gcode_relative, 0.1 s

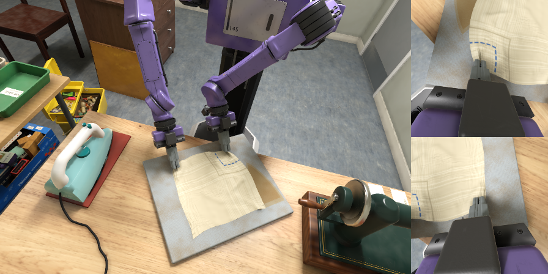R 610 -130 793, 51 40 -76, 62 -78 0, 2. L 488 21 793, 50 40 -77, 63 -78 0, 2. Camera 1010 14 1464, -63 -9 -77, -25 97 9

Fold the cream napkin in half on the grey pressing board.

T1 G91 G1 X0.0 Y0.0 Z0.0 A0.0 B0.0 C0.0 S1.3
T2 G91 G1 X0.0 Y0.0 Z0.0 A0.0 B0.0 C0.0 S1.2
